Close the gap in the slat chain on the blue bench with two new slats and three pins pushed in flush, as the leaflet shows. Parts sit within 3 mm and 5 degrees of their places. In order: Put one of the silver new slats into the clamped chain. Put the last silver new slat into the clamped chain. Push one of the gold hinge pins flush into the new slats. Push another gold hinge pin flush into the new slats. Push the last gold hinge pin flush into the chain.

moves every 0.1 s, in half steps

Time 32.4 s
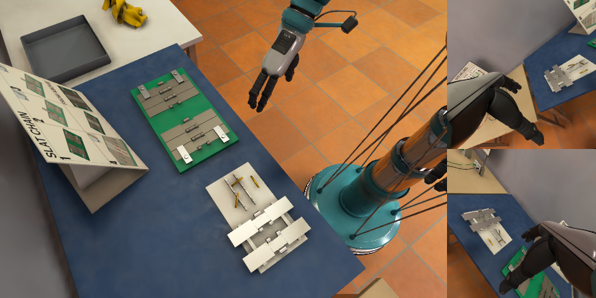C560 R526611353500600500432500427096t515488623i521606624m504606625e569551437 L590592301500600500568500573096t515512623i521394624m504394625e648534259

hold
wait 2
R500498500e498504502 Le498504498
Re496506504 L500498500
Re494508504 Le498508496
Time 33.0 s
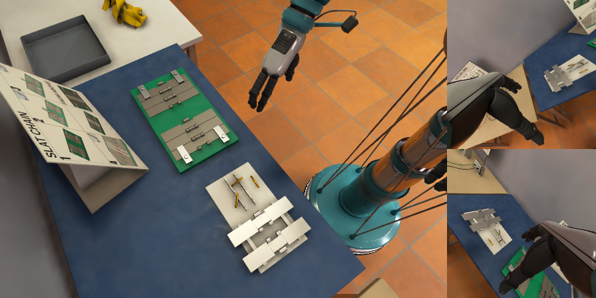C560 R526610353500600500432500427096t515488623i521606624m504606625e569552438 L590592301500600500568500573096t515512623i521394624m504394625e647535259

Re494508504 Le498510496
Re492510504 Le498514496
Re492512504 Le496514496
Re492514504 Le496514496
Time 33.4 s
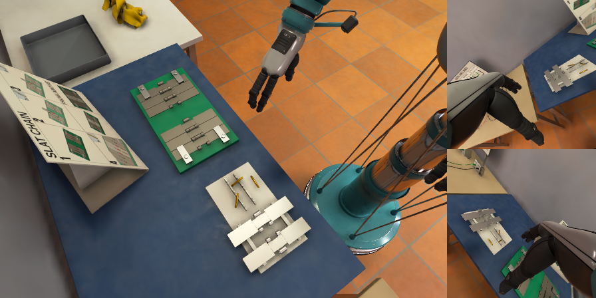C560 R526610353500600500432500427096t515488623i521606624m504606625e568554439 L590592301500600500568500574096t515512623i521394624m504394625e647537258

Re490514506 Le494516496
Re488516506 Le494520496
Re490518506 Le494520496
Re488518504 L500498500e494520496
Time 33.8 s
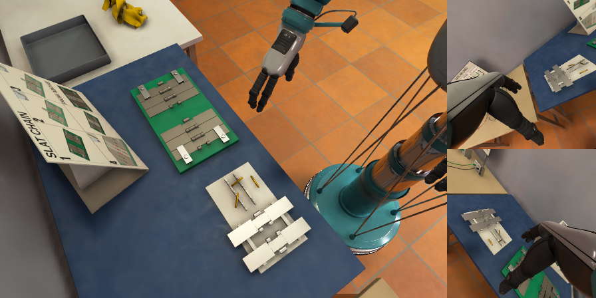C560 R526610353500600500432500427096t515488623i521606624m504606625e566558440 L590592301500600500568500573096t515512623i521394624m504394625e646541257

Re488518504 Le492522496
Re488520504 Le492524496
Re490522504 Le492524498
Re490522502 Le492522498
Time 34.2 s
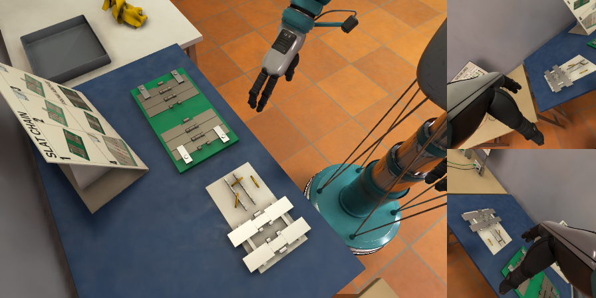C560 R525610353500600500432500427096t515488623i521606624m504606625e563562441 L590592301500600500568500573096t515512623i521394624m504394625e644546256

Re490522502 Le492520498
Re492526500 Le490522498
Re492528500 Le490522498
Re492530500 Le490522498
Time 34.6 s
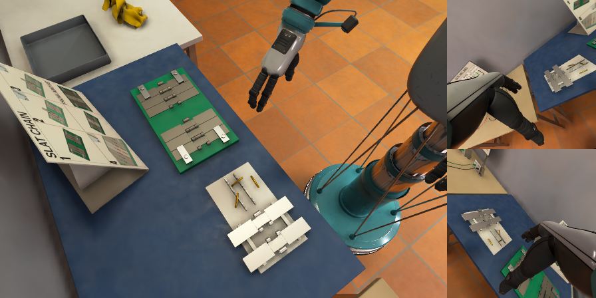C560 R526610353500600500432500427096t515488623i521606624m504606625e561568441 L590592301500600500568500573096t515512623i521394624m504394625e642551256

Re492532498 Le490524500
Re492530496 Le490522500
Re492528496 Le490512498
Re492530496 Le492504496
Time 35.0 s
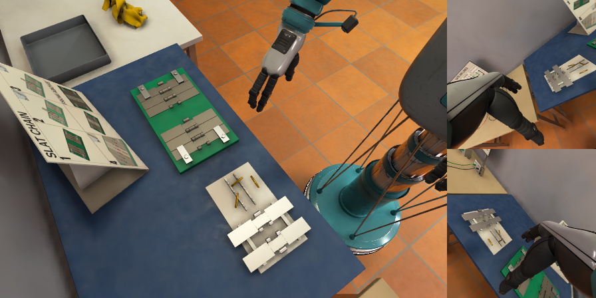C560 R526610353500600500432500427096t515488623i521606624m504606625e560574441 L590592301500600500568500573096t515512623i521394624m504394625e640555255

Re490530496 Le492500496
Re490532494 Le492502498
Re490532494 Le492502498
Re488530494 Le494504498
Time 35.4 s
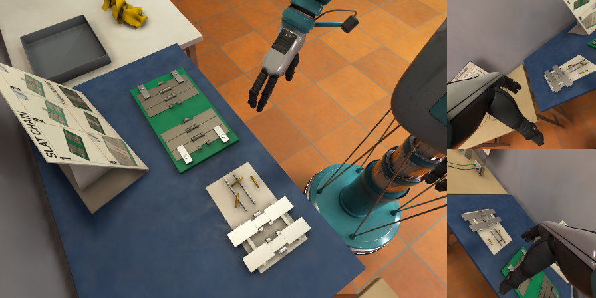C560 R526610353500600500432500427096t515488623i521606624m504606625e558581439 L590592301500600500568500573096t515512623i521394624m504394625e639556255

R500502500e488526494 L500502500e494504498
Re492520494 Le496502498
Re494516494 Le498500500
Re494512496 Le498500500
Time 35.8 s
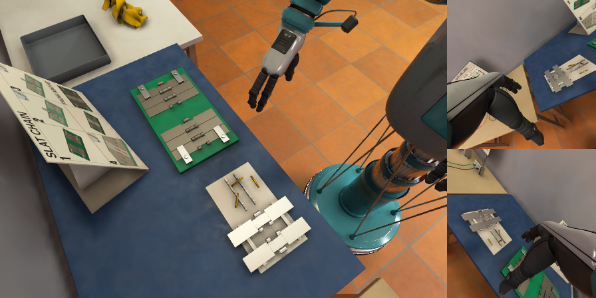C560 R526610353500600500432500427096t515488623i521606624m504606625e556586438 L590592301500600500568500573096t515512623i521394624m504394625e638556254

hold
Re496508498 Le498502500
R500502500 L500502500
hold
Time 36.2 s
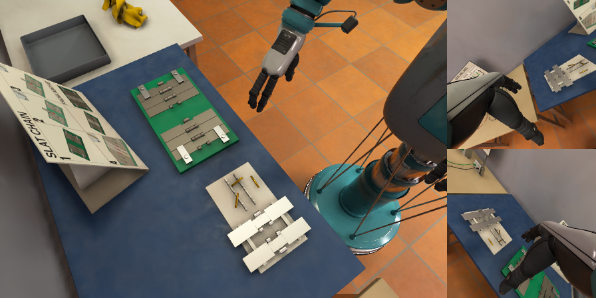C560 R526610353500600500432500427096t515488623i521606624m504606625e555588438 L590592301500600500568500573096t515512623i521394624m504394625e638556254

hold
hold
hold
B501495503
B504484510
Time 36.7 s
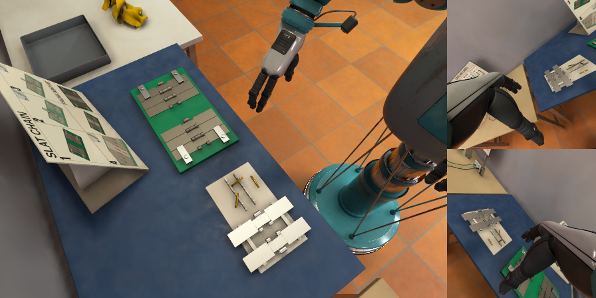C560 R525610352500600500433500426096t515488623i521606624m504606625e554588438 L589592301500600500567500574096t515512623i521394624m504394625e637556255

B508470519
B511458526
B513450531
B515445534
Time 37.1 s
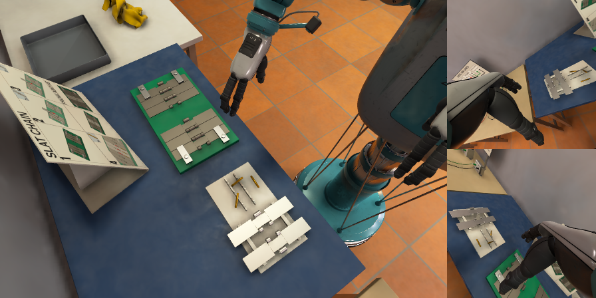C560 R507610351500600500439500421096t515488623i521606624m504606625e533588438 L576592305500600500561500579096t515512623i521394624m504394625e629556261

B516443536
B515444535
B514449532
B512457527
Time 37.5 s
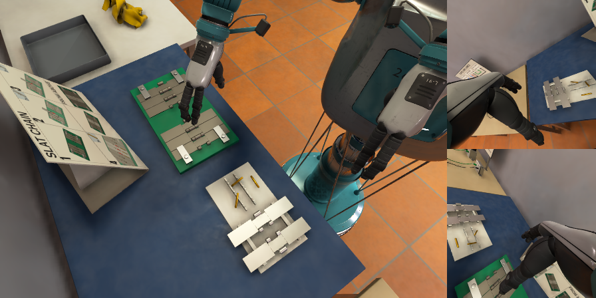C560 R485611346501600500448500415096t515488623i521606624m504606625e501588435 L558592307500600500552500585096t515512623i521394624m504394625e616556270

B509467521
B505479513
B502492505
hold
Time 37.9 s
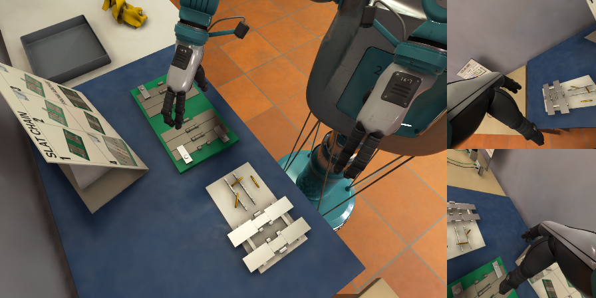C560 R478611344501600500451500413096t515488623i521606624m504606625e488588433 L553592308500600500549500587096t515512623i521394624m504394625e610556273

hold
hold
hold
hold
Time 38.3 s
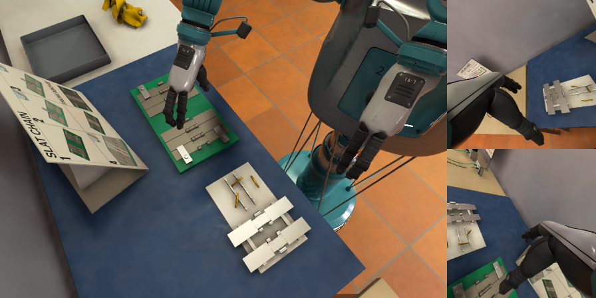C560 R479611344500600500451500413096t515488623i521606624m504606625e489588433 L553592308500600500549500587096t515512623i521394624m504394625e611556273

hold
hold
hold
hold
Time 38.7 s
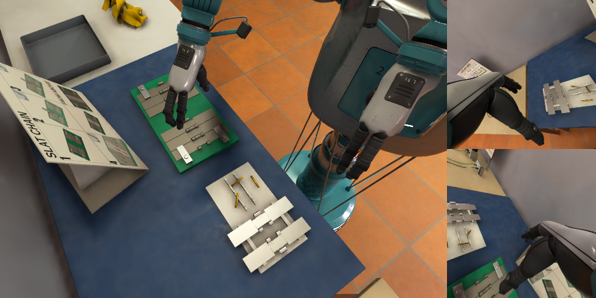C560 R479611344500600500451500413096t515488623i521606624m504606625e489588433 L553592307500600500549500587096t515512623i521394624m504394625e611556273

Ri499500500m500493500
Ri497500500m500467494
Ri495500500m501444473
Ri495500500m502448456
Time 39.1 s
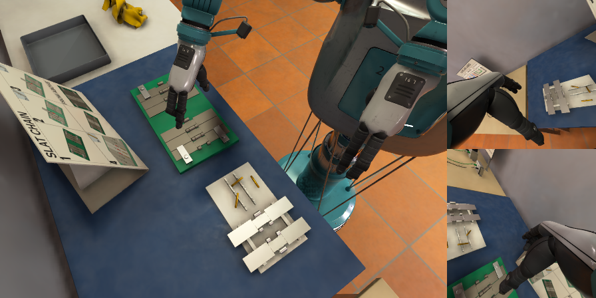C560 R479611344500600500451500413080t515488623i518605624m504562611e489588433 L553592307500600500549500587096t515512623i521394624m504394625e611556273

Rm502470459
Rm501490476
hold
Rm500499495
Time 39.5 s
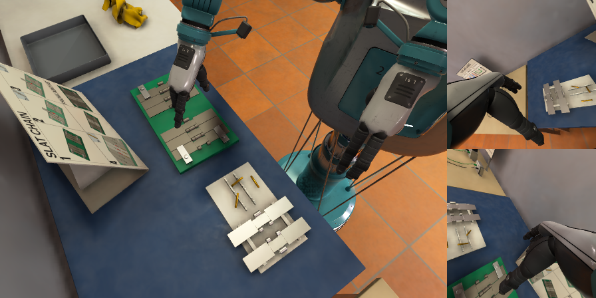C560 R479611344500600500451500413071t515488623i515605624m506543578e489588433 L553592307500600500549500587096t515512623i521394624m504394625e611556273

hold
hold
Re502514498
Rm500500499e502524488
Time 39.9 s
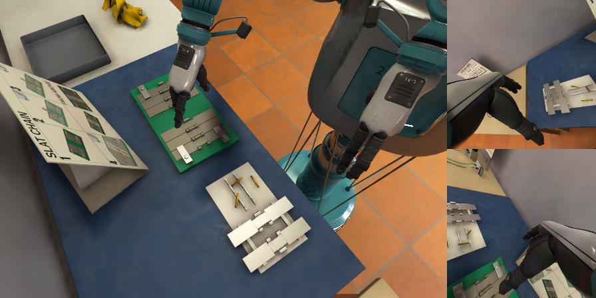C560 R479611344500600500451500413071t515488623i515605624m506543575e489589433 L553592307500600500549500587096t515512623i521394624m504394625e611556273

Re504534484
Re504536480
Rt500502501i500494502e506538480
R504504494500496500500t500507502i500487502
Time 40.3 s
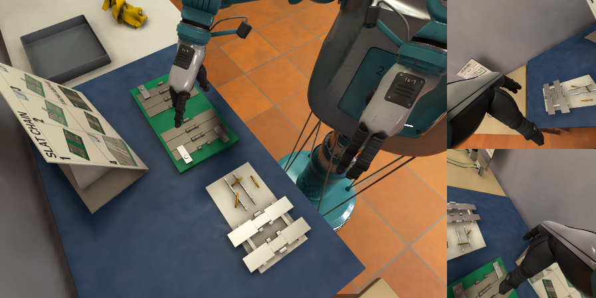C560 R479611343500600500451500413069t515488623i515603625m506543574e490596429 L553592307500600500549500587096t515512623i521394624m504394625e611556273

R512510484500492498500t500512501i500484498e496506488
R528524466502484496500t500512501i500488496
R541538444502474494500t500510500i500491490
R549546431502470494500i500490484e470468466
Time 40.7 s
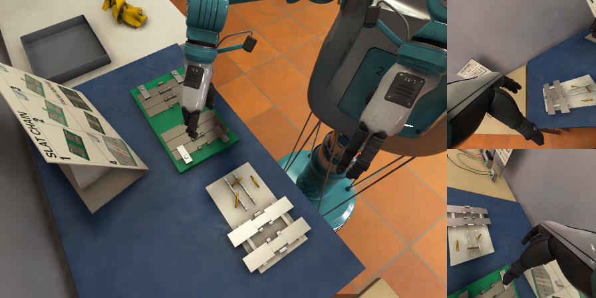C560 R486617335503600502464503407046t515503627i515585619m506543574e486594425 L553592307500600500549500587096t515512623i521394624m504394625e611556273

R553548431500468492500i501489487e477496448
R555548429500466492500t500500497i501490492e489538430
R555550425502466492500t500504494i501490498
R555548425502466492500t500510486i501489499
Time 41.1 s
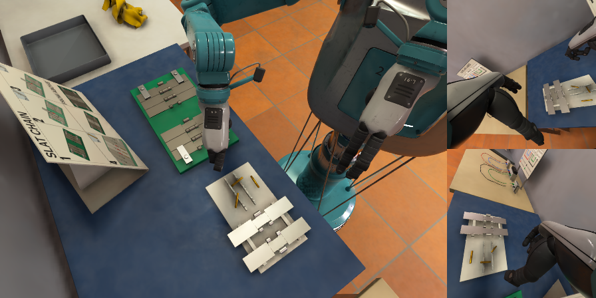C560 R498627319508600505488506401036t515506622i517571608m506543574e483599411 L553592307500600500549500587096t515512623i521394624m504394625e610557273

R557548427504466492500t501512484i501495500
R557548427504466494500t501510487i501495500
R555548427504468494500t501509493
R553548427504468494500t501508497i500497500
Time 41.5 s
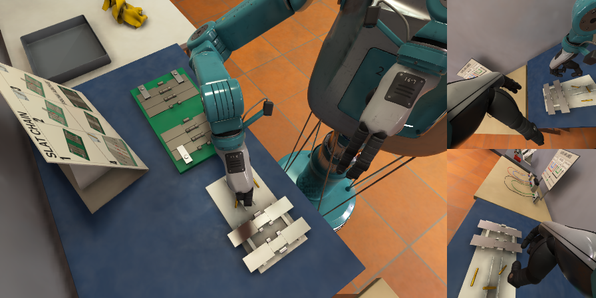C560 R510638304511599512514510401019t516520607i518565608m506543574e488610391 L553592307500600500549500587096t515512623i521394624m504394625e611556273

R555548427504468496500t501511499
R555548427504468496500t500501499i500496498
R555550427504468496500t500499500i500499500
R555554427506468496500t500502500
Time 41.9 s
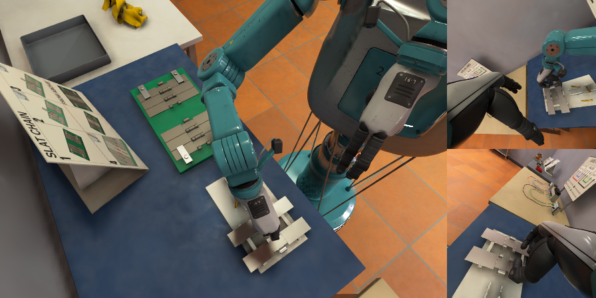C560 R522649288511598518538513408014t517524606i518563607m506543574e495615372 L553592307500600500549500587096t515512623i521394624m504394625e611557273

R555560429506468496500t501503501i500501501
R549562437504472498500t501504500
R541560448502476498500t500503499i500497499
R526544468502486500500t500502500i500501500
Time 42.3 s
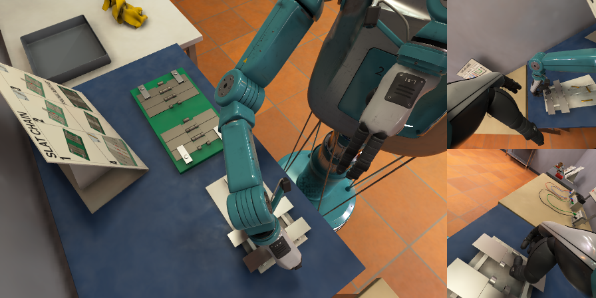C560 R531661276509597524556515418009t517529606i518563608m506543574e506615354 L553592307500600500549500587096t515512623i521394624m504394625e611557273

R510526486500494500500t500502500i500501500
R500512498
R500506500
hold
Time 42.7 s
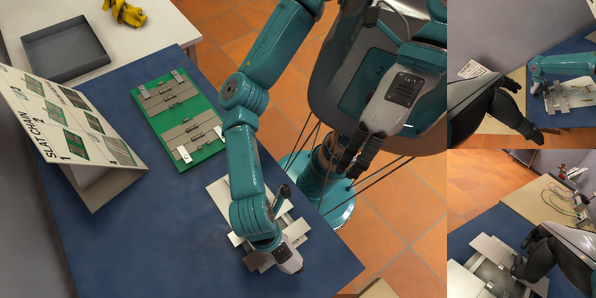C560 R532664275509597524557515419009t517530606i518564608m506543574e508615352 L553592308500600500549500587096t515512623i521394624m504394625e611557273

hold
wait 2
R500508500
R502514500
R502518500
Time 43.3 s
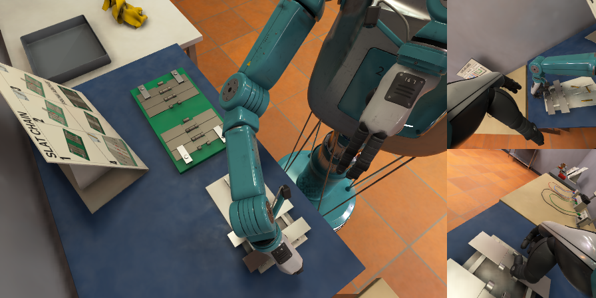C560 R532665275509597524557515419009t517530606i518564608m506543574e509615352 L553592307500600500549500587096t515512623i521394624m504394625e611557273

R502518500
R500516500
R500510500
R500504500
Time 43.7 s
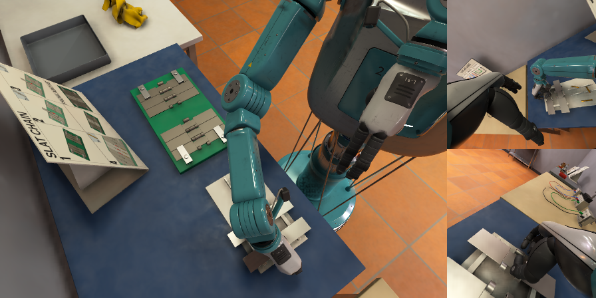C560 R532669275509597524557515419009t517530606i518564608m506543574e510616352 L553592307500600500549500587096t515512623i521394624m504394625e611557273

hold
Rt500502500i500497500
Rt500504500i500495500
Rt500504500i500495500
Rt500503500i500495500
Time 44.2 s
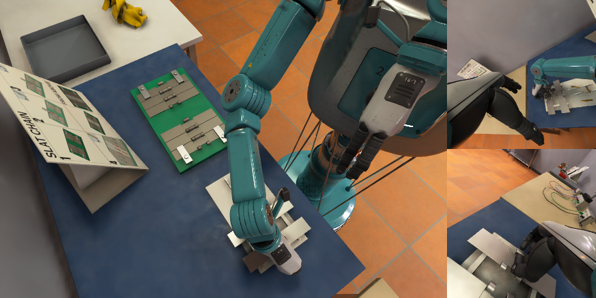C560 R532669275509597524557515419004t517533607i518561608m506543574e510616352 L553592307500600500549500587096t515512623i521394624m504394625e611557273

Rt500502500i501495500
Rt500497500i501495500
hold
Rt501505497i501495496m500500499
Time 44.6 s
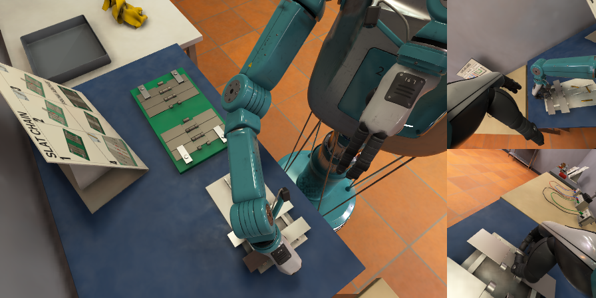C560 R532669275509597524557515419003t517531607i519556609m506543574e510616352 L553592307500600500549500587096t515512623i521394624m504394625e611557273

Rt501513494i502490493m500500497
Rt502518491i503486490
Rm500500497
R500498500t502517491i503485491m500500497
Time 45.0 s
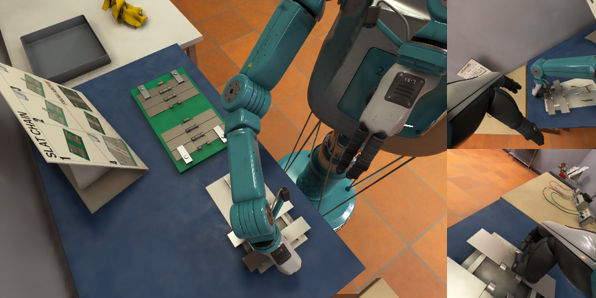C560 R532669275509597524557515419000t518534606i519556607m506543571e510616352 L553592307500600500549500587096t515512623i521394624m504394625e611557273

R500492500m500500497
R500484500t502517490i503484490m500500497
R500478498m500500497
R500472498
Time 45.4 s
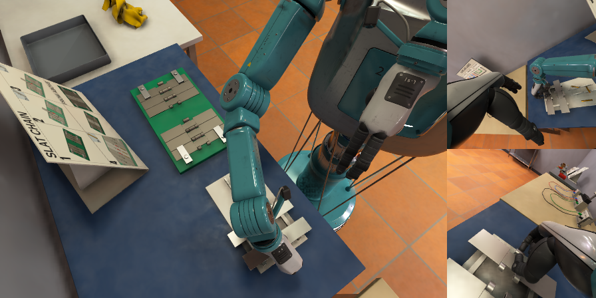C560 R532666275508597524557515419000t518534607i519555608m506543567e509616352 L553592307500600500549500587096t515512623i521394624m504394625e611557273

R500470500m500500497
R500476500
R500484500
R500492500m500501498
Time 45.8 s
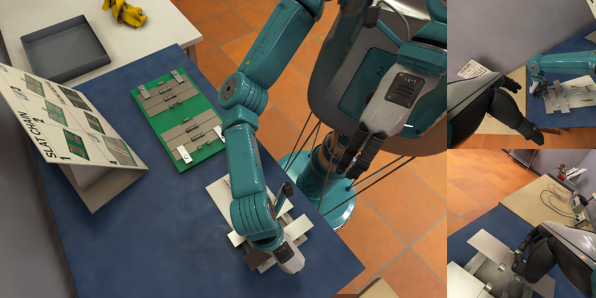C560 R532661275508597524557515419000t518534607i520555608m506543565e508614352 L553592307500600500549500587096t515512623i521394624m504394625e611557273

hold
hold
R494498508500508500500
R488498520500516500500
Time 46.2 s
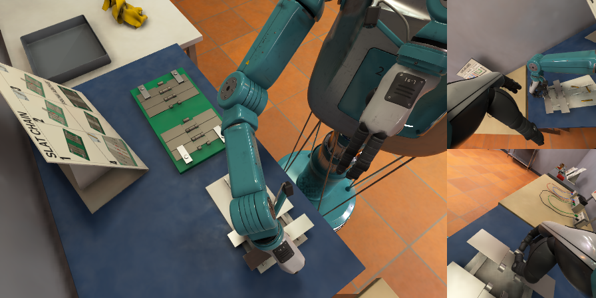C560 R532661275509597524555515418001t518534607i520555608m506544563e507615353 L553592307500600500549500587096t515512623i521394624m504394625e611557273

R474496538502530500500
R461494554500546500500
R453494565500554500500
R453490569500556500500
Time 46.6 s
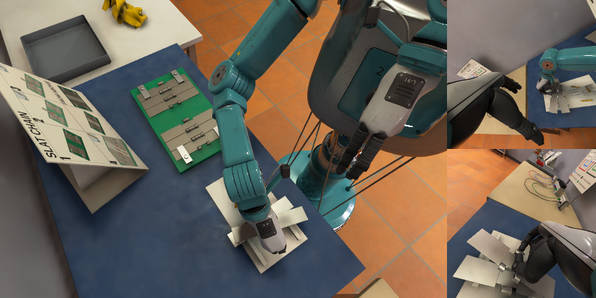C560 R525660286516597520528515405001t518534607i520555608m506544563e501619369 L553592307500600500549500587096t515512623i521394624m504394625e611557273

R455488568502556500500
R455490568502556500500
R455492568500556500500
R455492568500556500500
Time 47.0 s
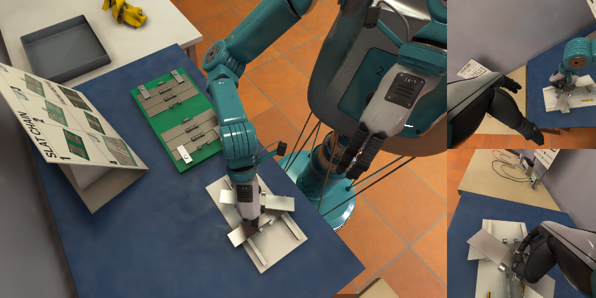C560 R515658300522597512486515402001t518534607i520555608m506544563e496620389 L553592307500600500549500587096t515512623i521394624m504394625e611557273

R455494566500554498500
R455498566502554498500
R455500568502556500500
R455500568500556500500
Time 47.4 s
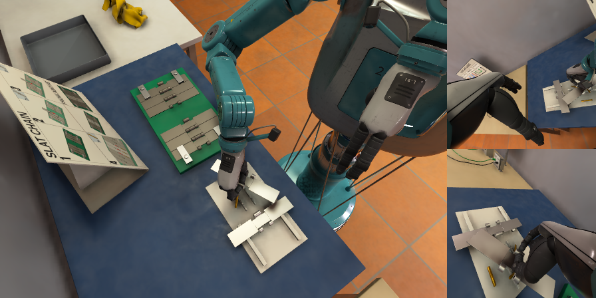C560 R505657315526597502448516416001t518534607i520555608m506544563e496619407 L553592307500600500549500587096t515512623i521394624m504394625e611557273

R455500568500556500500
R455500568502556500500
R455498568502556500500
R457500568500556500500
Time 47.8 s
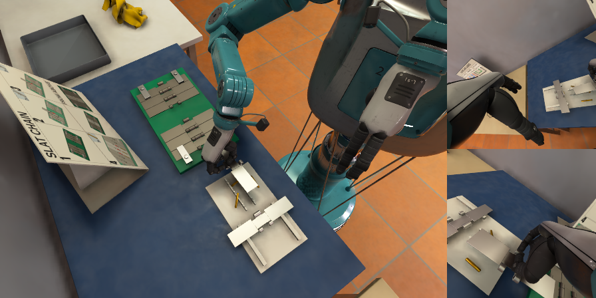C560 R496657329525596491418516445001t518534607i520555608m506544563e498615421 L553592307500600500549500587096t515512623i521394624m504394625e611557273

R457500568500556500500
R457500568502556500500
R457500566502556500500
R457502566500556500500
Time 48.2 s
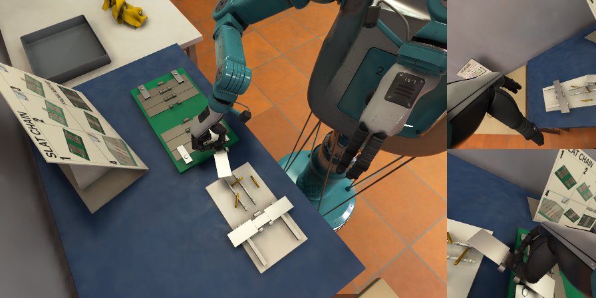C560 R486657344519596481403516482001t518534607i520555608m506544563e503614431 L553592307500600500549500587096t515512623i521394624m504394625e611557273

R457502568500556500500
R457504568502558500500t502517488m500501500
R457508568502558498500
R457510568502556498500
